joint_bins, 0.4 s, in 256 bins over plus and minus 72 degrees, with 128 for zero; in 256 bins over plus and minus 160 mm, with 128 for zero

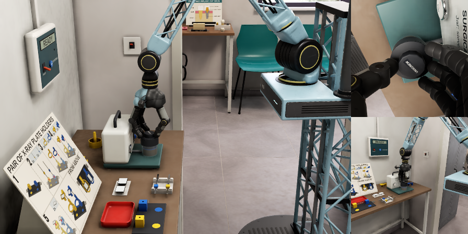R joints -21 35 -15 117 16 30 18, 637 89 117, 2 -1 -100, 92 -39 2, 44, tips 0 -29 175, 30 31 179, 0 38 179, -30 26 178. Torso joints 543. Base. Camera 618 1759 787, -4 -94 -35, -100 5 -1

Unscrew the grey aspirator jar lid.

145 126 148 128 106 127 65 48 128 128 128 128 128 128 128 128 128 128 128 128 128 128 128 128
